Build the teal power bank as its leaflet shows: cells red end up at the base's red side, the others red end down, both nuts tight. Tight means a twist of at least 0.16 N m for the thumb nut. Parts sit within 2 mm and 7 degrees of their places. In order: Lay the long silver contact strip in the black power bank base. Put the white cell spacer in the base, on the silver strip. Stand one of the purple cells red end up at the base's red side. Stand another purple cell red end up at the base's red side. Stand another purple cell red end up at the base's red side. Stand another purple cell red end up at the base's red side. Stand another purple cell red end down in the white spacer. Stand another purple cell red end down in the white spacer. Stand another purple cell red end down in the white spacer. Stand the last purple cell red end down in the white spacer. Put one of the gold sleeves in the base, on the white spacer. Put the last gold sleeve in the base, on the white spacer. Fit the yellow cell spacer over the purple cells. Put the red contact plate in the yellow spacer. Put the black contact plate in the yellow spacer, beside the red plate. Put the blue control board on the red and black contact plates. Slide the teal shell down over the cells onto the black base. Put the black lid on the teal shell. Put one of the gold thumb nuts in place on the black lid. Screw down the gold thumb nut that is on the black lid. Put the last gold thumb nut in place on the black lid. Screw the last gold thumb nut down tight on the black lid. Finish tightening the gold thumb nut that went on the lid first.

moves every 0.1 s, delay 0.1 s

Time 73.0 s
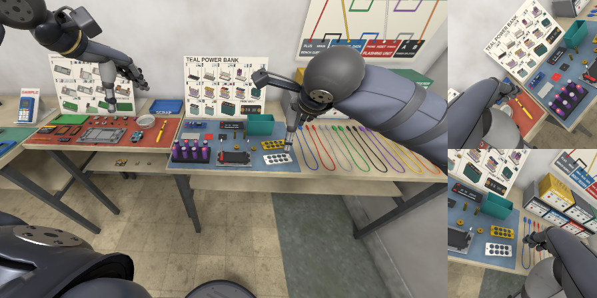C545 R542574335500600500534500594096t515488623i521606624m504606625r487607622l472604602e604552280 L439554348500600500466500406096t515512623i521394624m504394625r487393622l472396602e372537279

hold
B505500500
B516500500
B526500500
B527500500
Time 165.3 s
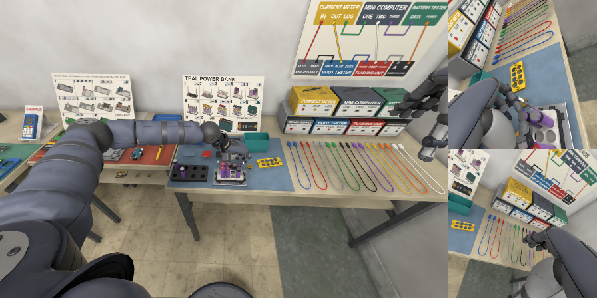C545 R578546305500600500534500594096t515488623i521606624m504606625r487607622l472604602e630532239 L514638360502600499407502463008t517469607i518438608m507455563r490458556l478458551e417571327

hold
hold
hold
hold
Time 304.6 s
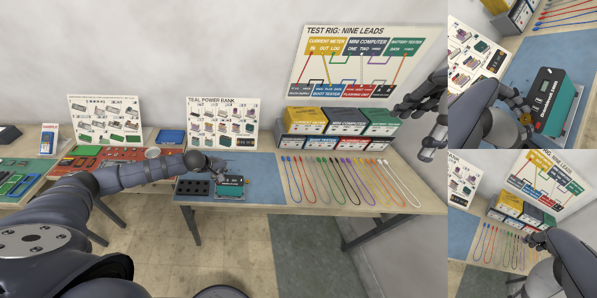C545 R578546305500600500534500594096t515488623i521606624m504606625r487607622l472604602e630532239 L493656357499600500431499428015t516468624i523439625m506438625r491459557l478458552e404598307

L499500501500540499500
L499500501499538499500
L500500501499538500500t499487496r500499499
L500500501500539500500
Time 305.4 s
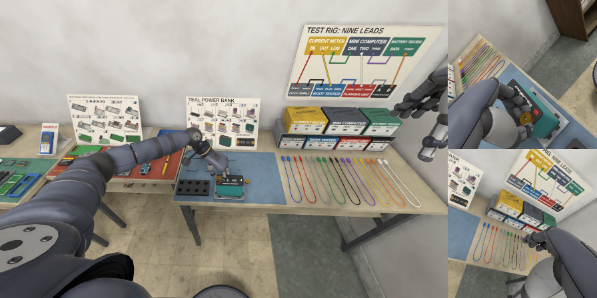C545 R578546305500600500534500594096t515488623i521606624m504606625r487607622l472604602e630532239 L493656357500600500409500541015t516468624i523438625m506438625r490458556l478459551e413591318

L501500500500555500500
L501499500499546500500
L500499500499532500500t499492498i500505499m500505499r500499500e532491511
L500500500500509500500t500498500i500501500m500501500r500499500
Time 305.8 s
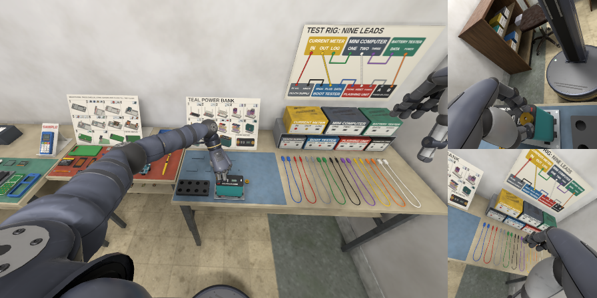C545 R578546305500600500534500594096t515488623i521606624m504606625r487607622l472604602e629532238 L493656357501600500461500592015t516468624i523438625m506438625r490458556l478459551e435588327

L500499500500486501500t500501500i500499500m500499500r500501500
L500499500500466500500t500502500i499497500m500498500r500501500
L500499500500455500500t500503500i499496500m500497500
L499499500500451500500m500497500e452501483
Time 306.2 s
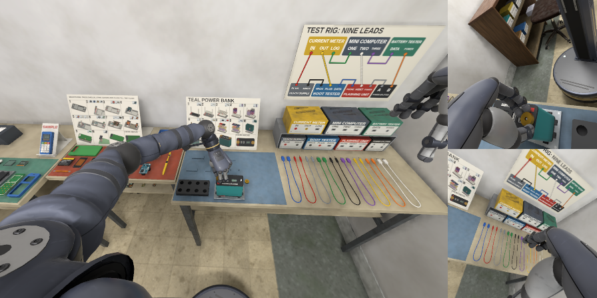C545 R578546305500600500534500594096t515488623i521606624m504606625r487607622l472604602e630532238 L493655357500600500434499575019t515470624i523436626m507436625r490458556l478459551e429589325

L500499499500450499500
L500499499500451499500t500502500i501499500r500500503l500500503
L500499499500453499500m500499500r500501504l500501503
L501500499500456499500l501503504
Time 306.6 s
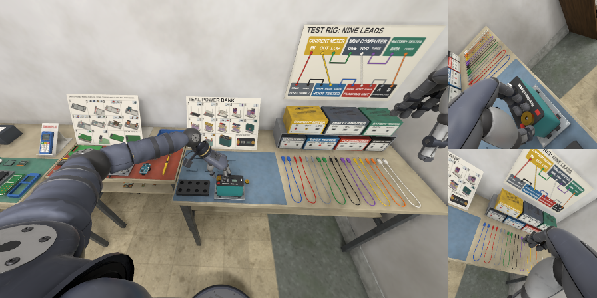C545 R578546305500600500534500594096t515488623i521606624m504606625r487607622l472604602e630532239 L493655357499600500401499513024t515472624i523434626m507433625r490458558l478459552e411588318

L501500498500459499500r500501505l501502504e482509482
L501500499500459499500t500501500l500500503e489526476
L501500499500457500500r500500504l500500503e498539471
L500500500501456500500e507542472
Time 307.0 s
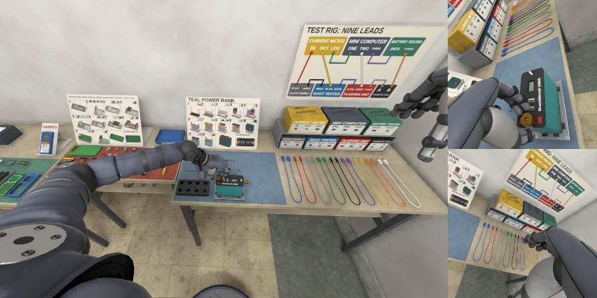C545 R578546305500600500534500594096t515488623i521606624m504606625r487607622l472604602e630532238 L493655357500600499411500454025t515473624i524433626m507433625r490460563l478461557e403592310

L499500501501453501500r500500502l500500502
L500501501500450501500
L501501501500449501500r500500501
L500502500500449501500t500496500i500506500m500505500l501500501
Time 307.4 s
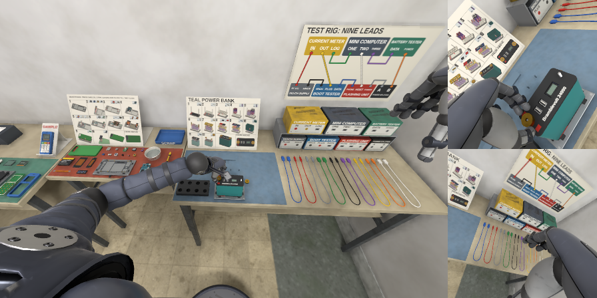C545 R578546305500600500534500594096t515488623i521606624m504606625r487607622l472604602e630532239 L493655357501600500462500408026t515474624i524433626m507433625r490460565l478461559e408608301

L500502500500449501500
L500501499500453501500t500496500m500505500
L501500499500471501500t501498499i500500499m500500499
Lt502493498i499501499m500501499r500500498l500500498
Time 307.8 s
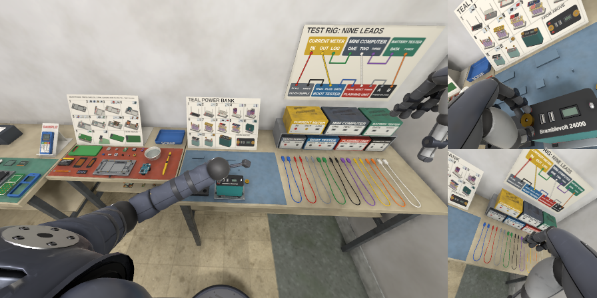C545 R578546305500600500534500594096t515488623i521606624m504606625r487607622l472604602e630532239 L493655357502600500529500404019t514472624i524439626m507438625r490460566l479461560e426620297

Lt502489497i499503498m499503498r500500497
Lt501494499i499501500m500501500l501500497
Li500501500m500501500r500500497
L499500500500505501500t500494499i500502500m500502500r500500497l501500498
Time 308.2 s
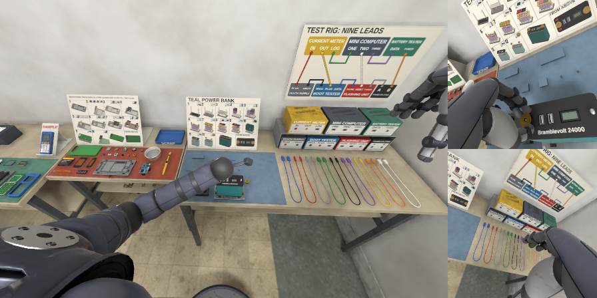C545 R578546305500600500534500594096t515488623i521606624m504606625r487607622l472604602e630532239 L493655357501600500532500405017t516470624i523439625m506437625r490460563l479461557e430621297

L499501500500525501500t500492498i500503499m500503499l500500498e473488504
L499501501500545500500t500491498i500504499r500500497l500500498
L498501500499555500500t500489497i499504499m500504498l500500498
L498501499499556500500t500488496i499504499r500500497l500500498
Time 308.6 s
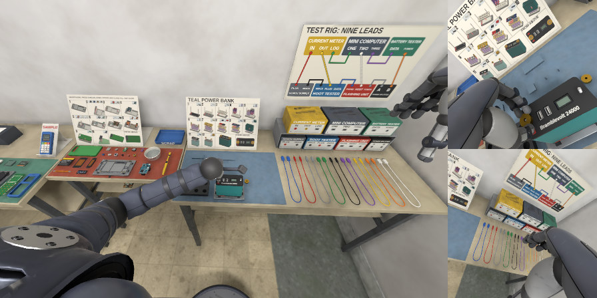C545 R578546305500600500534500594096t515488623i521606624m504606625r487607622l472604602e629532239 L493655357500600500488500401015t516469624i524440625m506438625r491460560l479461555e419617298

L499500500500553499500l500499498
R501500501 L499501501500550499500t499488496i499507498m500506498r499499498l500499498e474462518
L499501501499546499500t499488497
L499500502499543499500l500499499
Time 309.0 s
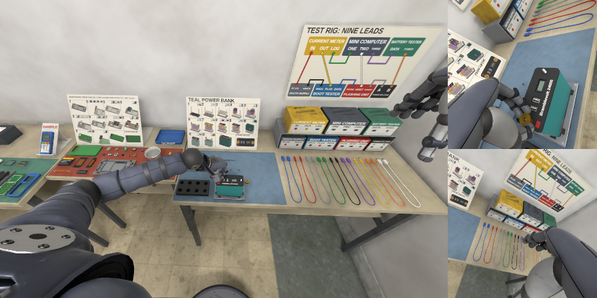C545 R578546305500600500534500594096t515488623i521606624m504606625r487607622l472604602e630532239 L493656357499600500423499436015t516468623i523440625m507438624r490459557l479460552e405603304

L499500502500542499500i499506498r500499499
L499501502500543499500
L499501501500544499500
L500500501499547499500t498488496r500498499l500499499
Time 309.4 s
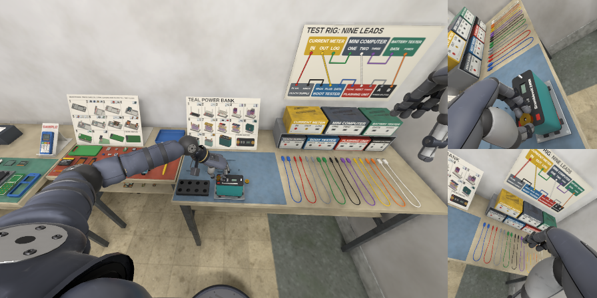C545 R578546305500600500534500594096t515488623i521606624m504606625r487607622l472604602e630532239 L493655357500600501400500501014t516468624i524440625m507438625r490458556l478459551e408595312

L500501501499552500500
L500501501500555500500
L501500500500557500500
L501500500499553500500e550488522
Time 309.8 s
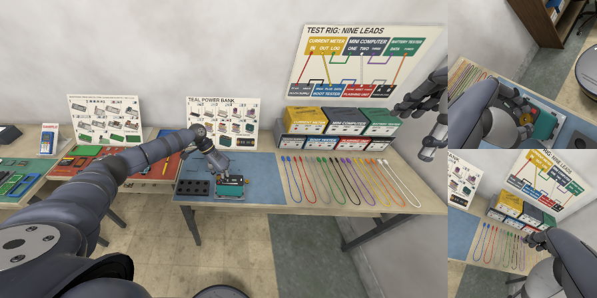C545 R578546305500600500534500594096t515488623i521606624m504606625r487607622l472604602e630532239 L493655357500600501430499571014t516468624i524440625m507438625r490457556l478458551e426594321

L501500501499543500500
L501500501500525500500t499494498i499503499m500503499
L501500500500502500500t500499500i500501500m500501500
L501500500500480500500t500501500i500499500m500499500
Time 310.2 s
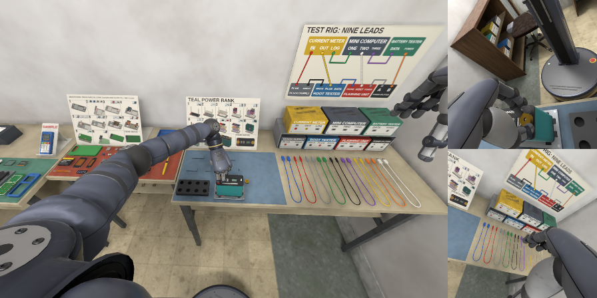C545 R578546305500600500534500594096t515488623i521606624m504606625r487607622l472604602e629532239 L493655357500600500460500591016t516469624i524439625m507437625r490457556l478458551e435592325

L500499500500462500500t500503500i500497500m500497500e465504490
L500499500500453500500t500503500i500497500m500497500
L500499500499450500500
L500499500500449499500t500501500
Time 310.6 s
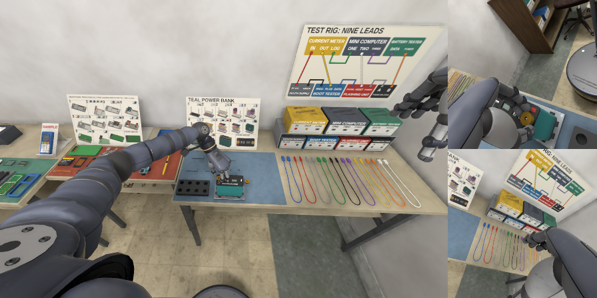C545 R578546305500600500534500594096t515488623i521606624m504606625r487607622l472604602e630532238 L493655357499600500419499558022t515472624i524436625m507434625r490457556l478458551e424593321

L500499499500449499500
L500500499500451499500
L501500499500454499500e476503482
L501500498500456500500e486519476
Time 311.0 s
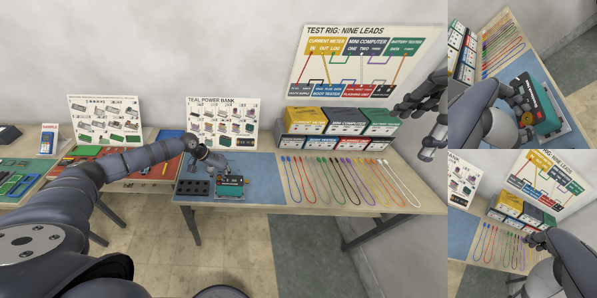C545 R578546305500600500534500594096t515488623i521606624m504606625r487607622l472604602e630532239 L493655357500600500402500481022t515472624i524435625m507434625r490457556l478458551e405594310

L501500499500455500500i500499500r500501501l500501501e499538468
L500500500500452500500t500501500i500498500m500499500r500501502l501503503e509543468
L499500500500450500500r500502506l500501504
L500500500501449501500i500498500m499499500r500501504l501502504
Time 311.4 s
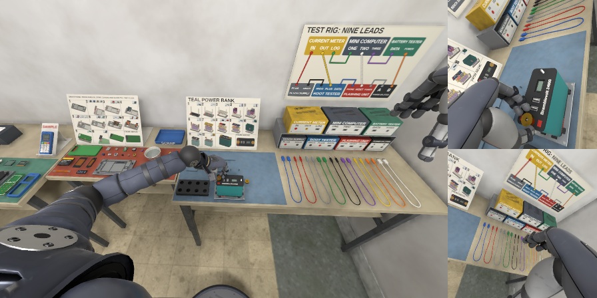C545 R578546305500600500534500594096t515488623i521606624m504606625r487607622l472604602e630532239 L493655357501600499429500429024t515472624i524434625m507433625r490458557l478460552e406606301

L501502500500449501500t500501501r500503504l500501505
L501503500500449501500t500498501i500504500m500504500r500501506l501501505
L500502500500449501500t500496500m500505500
L500501500500452501500t500495500i500505500m500505500
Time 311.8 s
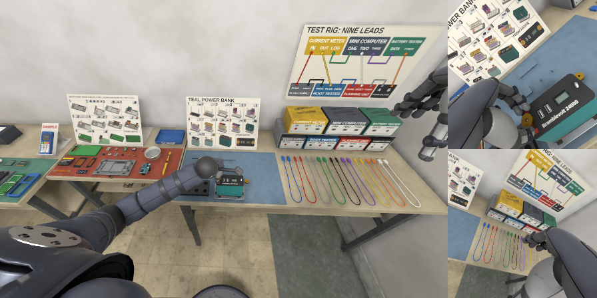C545 R578546305500600500534500594096t515488623i521606624m504606625r487607622l472604602e630532239 L493655357501600500496500400023t515473625i524435625m506435625r490460564l479461558e419619294

L501501499499469501500t500497499i500500499m500500499
L501500499t502492498i499501499m500501499r500500499l500500499
Lt502488497i499503499m500503498r500500497l500500497
Lt502486496i499505499m500505498l501500497
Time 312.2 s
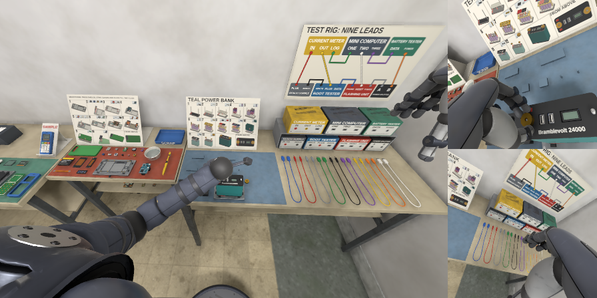C545 R578546305500600500534500594096t515488623i521606624m504606625r487607622l472604602e629532239 L493655357501600500532500405018t514470624i523437624m506437625r490460566l479461559e432625292

L500501500500500501500t502487496r500500497
L500501500500505501500t502487496i499506498m499505498r500500497l501499498
L500501500500525501500l500500498
L500501500499545500500r500500497l500500498e452480506
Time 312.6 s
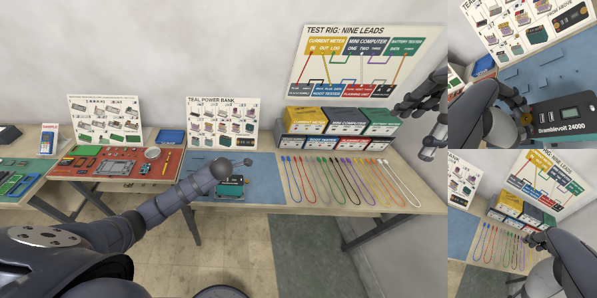C545 R578546305500600500534500594096t515488623i521606624m504606625r487607622l472604602e629532239 L493655357500600500525500403015t514468624i523438625m506439624r490460562l479460556e432625292

L499501500499555500500m500504499r500500497l500500498
L500501500500557499500l500499498
L500500501500555499500t500487496m501503499r500499497l500499498
L501501500499553499500
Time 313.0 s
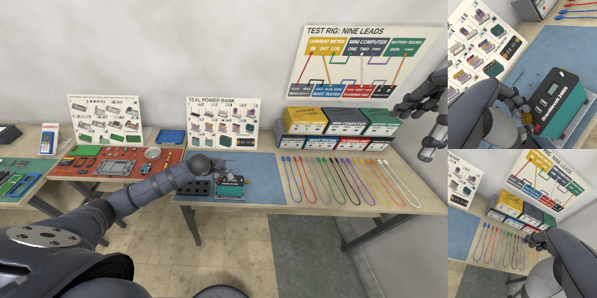C545 R578546305500600500534500594096t515488623i521606624m504606625r487607622l472604602e630532239 L493656357499600500441500419015t516468624i523438625m506440624r491460558l479460553e410611298

L501501500499550499500e483464525
L501500500499547499500r499499499l500499499e491461530
L500500500499545499500e501464530
L499500501500544499500
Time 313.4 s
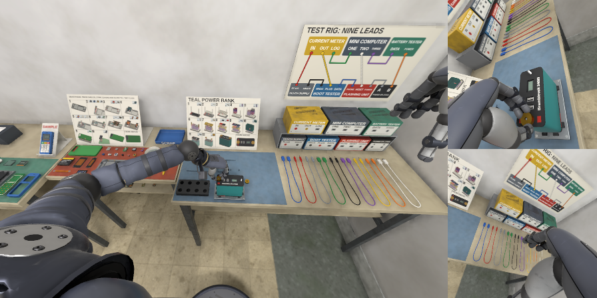C545 R578546305500600500534500594096t515488623i521606624m504606625r487607622l472604602e630532239 L493655357499600500405499469015t514468624i523438624m507439624r490459557l478459552e405599306

L500500500500545499500r500498499
L501501499499550499500
L500501500499555500500
L500500500500557500500
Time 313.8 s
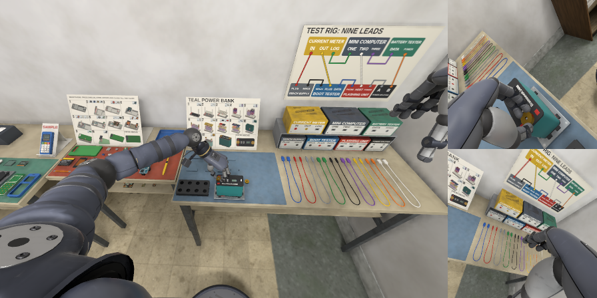C545 R578546305500600500534500594096t515488623i521606624m504606625r487607622l472604602e630532239 L493656357500600500407500537014t514467624i523437625m507439624r490457556l478459551e413595315

L500500499500556500500e550491523
L500500499500547500500t501489497i499508498m499504499
L500500499500535500500t501491498i500506499m499503499
L499500499500512501500t500497499i500502499m500501499
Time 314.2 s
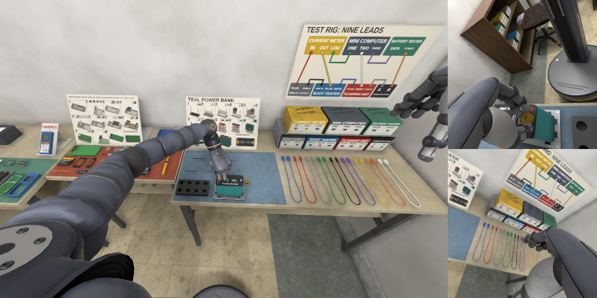C545 R578546305500600500534500594096t515488623i521606624m504606625r487607622l472604602e629532238 L493655357501600500461500592015t514468624i523438625m506439624r490457556l478459551e436591325

L499500500500489501500t500501500i500499500m501499500
L499500500500469500500t500501500i499497500m501497500
L499499500500457500500t501502500i500497500m500497500e459506486
L499499500500451500500m500498500
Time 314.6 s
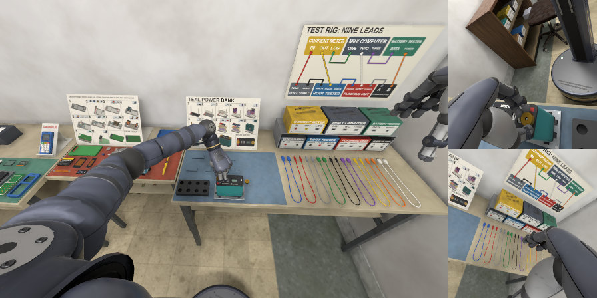C545 R578546305500600500534500594096t515488623i521606624m504606625r487607622l472604602e629532238 L493655357500600500438500578019t513470624i523436625m507436624r490457556l478459551e431593323

L500499500500449499500i500499500
L500499499501448499500
L500498500501449499500t500502500m500499500r500501502l500501503
L501498500500451499500m500498500r500504504
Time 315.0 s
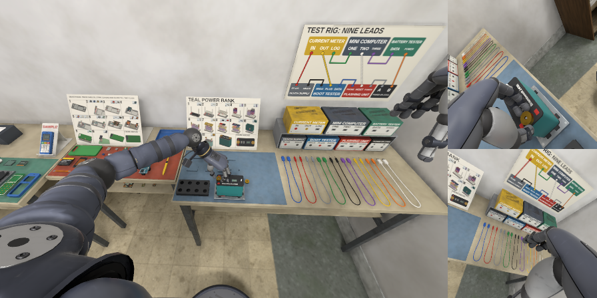C545 R578546305500600500534500594096t515488623i521606624m504606625r487607622l472604602e630532239 L493655357499600500400499507022t515471624i523434625m507435624r490457556l478459552e409594313

L502499499500454499500r500503503e480510479
L502499499501455499500r500501503l500500502e492529471
L501499500501453499500i500499501m500499501r500500502e504542466
L500499500501451500500t501501501r500499504l500500502
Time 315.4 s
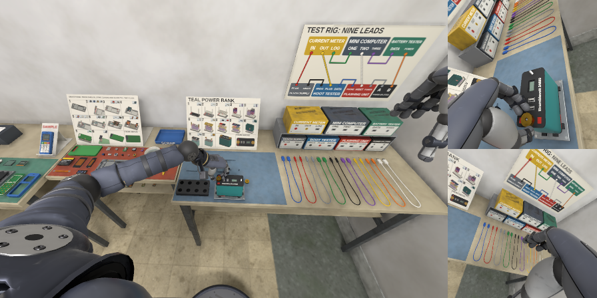C545 R578546305500600500534500594096t515488623i521606624m504606625r487607622l472604602e630532238 L493655357500600499413499450024t514472624i523434625m507433624r490460560l478459555e405600306

L500500500501450500500r500500504e522536477
L500500501501449500500r500499503l500500502
L500501501500449501500r500500502
L500501501500449501500t500494500i500506500m500505500r500500502l501501503
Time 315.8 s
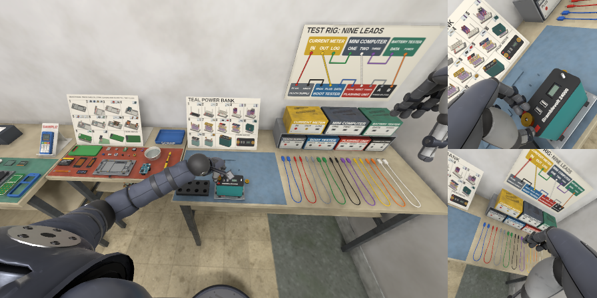C545 R578546305500600500534500594096t515488623i521606624m504606625r487607622l472604602e630532239 L493655357501600499469500405026t515473625i523433626m507432625r490459564l478460557e413615295

L501500500500449501500
L500500499500460501500t500497500m500505500l501501502
L501499500501480501500t501496498i500502499m499500499
L500500500t501491497i500503498m499502498r500500498l500500498
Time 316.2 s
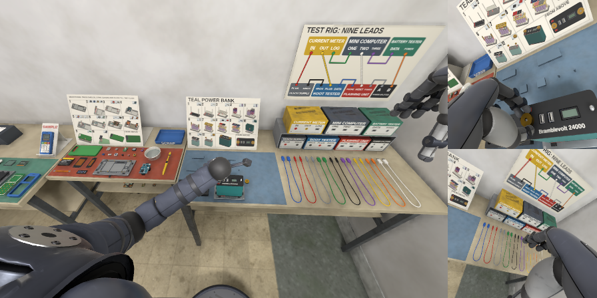C545 R578546305500600500534500594096t515488623i521606624m504606625r487607622l472604602e629532239 L493655357501600500531499405018t514471625i523438626m507438625r490460566l479461559e432625291

Lt502486496i499505498m499503498r500500497
Lt502486496i499506498m500504498l501500497
Li499507498m500504499r500500497l501499497
L500500501500512501500t502487496i499508498r500500497
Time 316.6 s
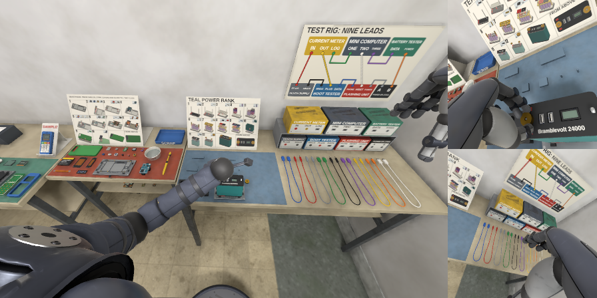C545 R578546305500600500534500594096t515488623i521606624m504606625r487607622l472604602e630532239 L493656357501600500532500405015t514468624i523438625m506438624r490460563l479461557e434626291

L500500501500534501500l500500498e463486506
L499500500499551500500r500500497l500500498
L499500500499556499500l500500498
L500500500500556499500
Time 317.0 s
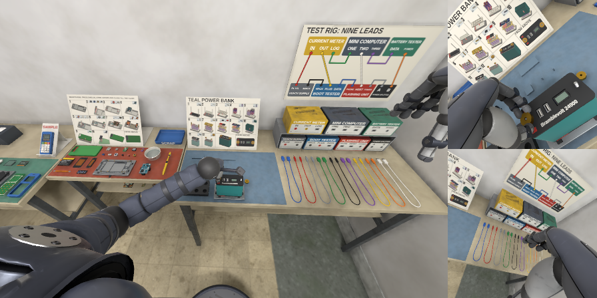C545 R578546305500600500534500594096t515488623i521606624m504606625r487607622l472604602e630532239 L493656357499600500480499402015t516468624i524438625m506439624r490460560l479460554e421621294

L500500500500554499500t500487497r500499498l500499498
L500500500499551499500
L501500500499548499500e485462528
L500500500499547499500t499488496r499499498l500499499e494459532
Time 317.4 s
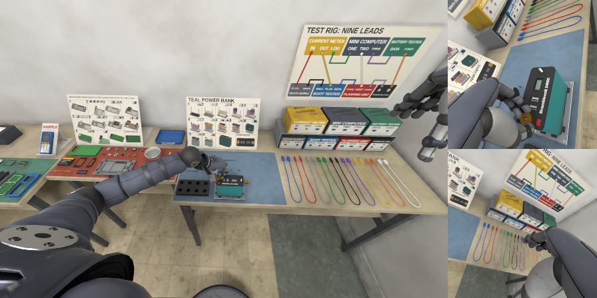C545 R578546305500600500534500594096t515488623i521606624m504606625r487607622l472604602e630532239 L493656357499600500417499444014t516468624i524438625m506439624r491459558l479459552e406607300

L499500501499545499500e505468529
L500500501500545499500
L500500501500547499500r500498499
L501500500499552499500
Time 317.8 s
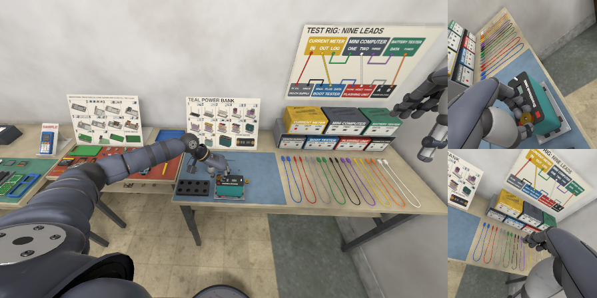C545 R578546305500600500534500594096t515488623i521606624m504606625r487607622l472604602e630532239 L493656357499600501400499508014t516467624i524438626m506439624r490458556l478458551e408595312

L501500500499555500500
L501500500499557500500
L501499500499553500500t499489497m500505498
L500499500500544500500
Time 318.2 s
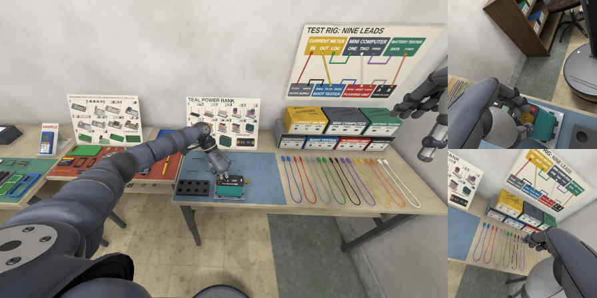C545 R578546305500600500534500594096t515488623i521606624m504606625r487607622l472604602e630532238 L493656357501600500436500576014t516467624i524438626m506439624r490457556l478458551e426594321

L500499499500528501500t499493498i499505498m500503499
L500499499500504501500t500499500i500501500m500501500e505496504
L500499500500481501500t500501500i500499500m500498500
L499499500500463500500t500502500i500497500m500497500
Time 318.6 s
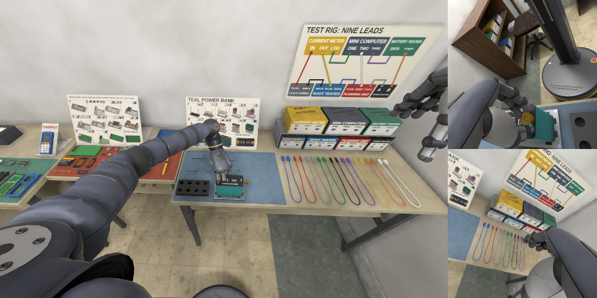C545 R578546305500600500534500594096t515488623i521606624m504606625r487607622l472604602e629532238 L493656357500600500457500590016t515468624i524437626m506438625r490457556l478458551e436592325

L499499499500454500500t500503500i500497500m500496500
L499499499500450500500i500497500
L500499499500449500500m500498500e455502479
L500500499500449499500t500502500i500498500r500502504l501502502
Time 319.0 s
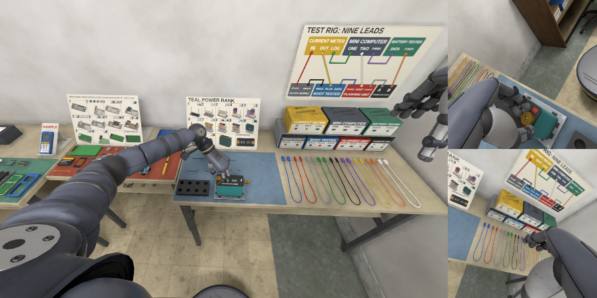C545 R578546305500600500534500594096t515488623i521606624m504606625r487607622l472604602e630532238 L493655357499600500410499543023t515471624i524433626m506434625r490457556l478458551e420595318

L500500499500451499500t500502500l500501503
L501500499500453499500i499500500m501499501r500502507l501502506e475504480
L502500499500455499500r500500504l500501504e486519475
L502500499501455499500r500500502e499538468
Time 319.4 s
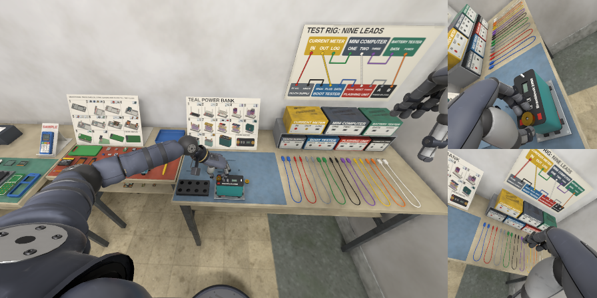C545 R578546305500600500534500594096t515488623i521606624m504606625r487607622l472604602e630532238 L493655357500600499403499474025t515473624i524432626m506433625r490459561l479460555e406595310

L500500499501453500500r500500502l500500502e509544467
L499500500500450501500
L499500501500449501500r500500502
L500501501501449501500r500500502l500500501
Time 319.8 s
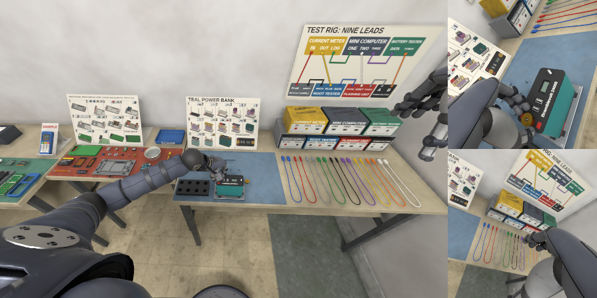C545 R578546305500600500534500594096t515488623i521606624m504606625r487607622l472604602e630532239 L493655357501600499442500418026t515473624i523433626m507433625r490459564l478460558e408610298

L500502500501449501500t500497500i500505500m500504500r500501502l500501502
L500502500500449501500t500495500i500506500m500505500
L500501499500451501500m500506500
L501501499500468502500t501497499i500501499m500501499l501500500
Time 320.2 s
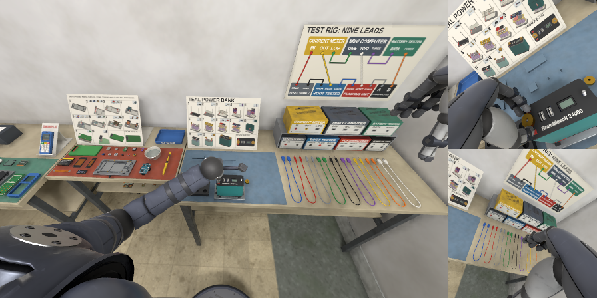C545 R578546305500600500534500594096t515488623i521606624m504606625r487607622l472604602e630532239 L493655357502600500521500402019t514472625i523438626m507437626r490460566l478461560e430625292

L501501500500487502500t501492497i500502498m499501498r500500498l501499498
Lt502488496i499505498m499503497r500500497
Lm499504498l501500497
L499500500t501489497i499506499m500504499r500500497l501500497
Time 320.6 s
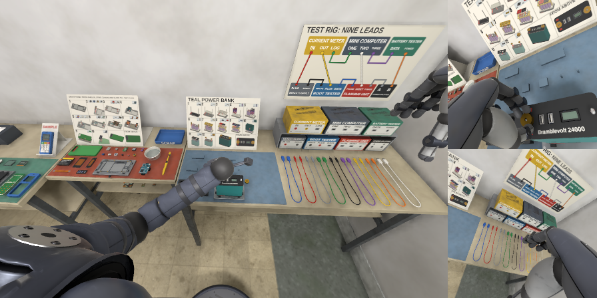C545 R578546305500600500534500594096t515488623i521606624m504606625r487607622l472604602e630532239 L493655357500600500532500405015t515469623i523439625m506438624r490460564l479460558e434626291

L499500500499504500500t501489497r500500497
L499501501499523500500t501488497i499506498r500500497l500500498
L499501501500544500500t501490498m500502500r500500497l500500498e454483505
L499501500500555500500t501489497m500503499l500500498
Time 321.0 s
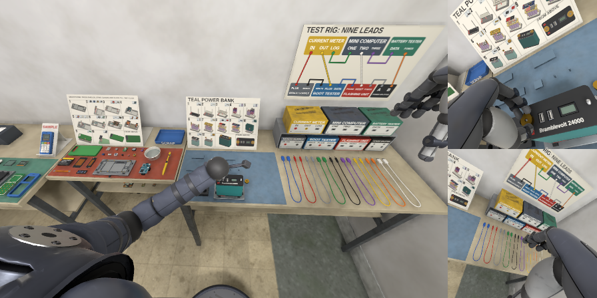C545 R578546305500600500534500594096t515488623i521606624m504606625r487607622l472604602e629532239 L493655357500600500510500401014t515468624i523440625m506439624r490460561l479461555e429625292

L499501499500556500500t501488496r500499497l500499498
L499501500500555499500m500503499l500499498
L500502500499553499500t499488497i499507498
L500502500499550499500
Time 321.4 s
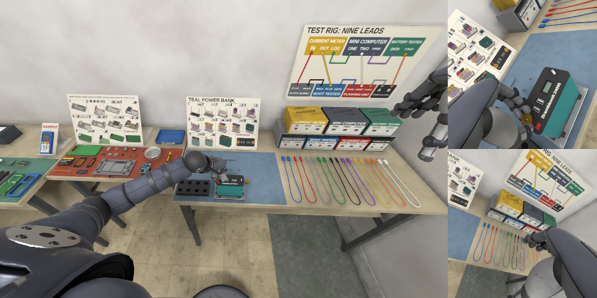C545 R578546305500600500534500594096t515488623i521606624m504606625r487607622l472604602e630532239 L493655357499600500435500424014t516468623i523439625m506439624r490459558l479460552e411613297

L500501500500549499500r499499499l500499499e490463529
L499502501500547499500e500465531
L499502502499546500500
L499501501499546500500r500498499
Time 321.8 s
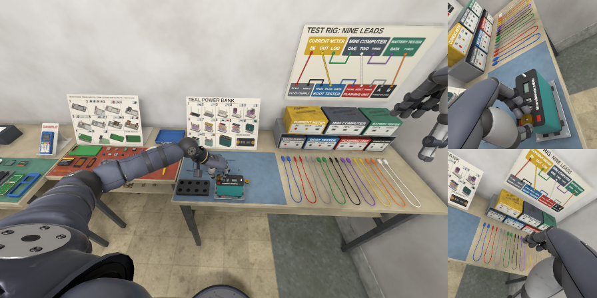C545 R578546305500600500534500594096t515488623i521606624m504606625r487607622l472604602e630532239 L493655357499600500400499492013t515467624i523439625m506439624r490459557l478459551e408597310

L500502501500550499500
L500502501500555499500
L500502501499557500500t499491497
L500502501499556500500
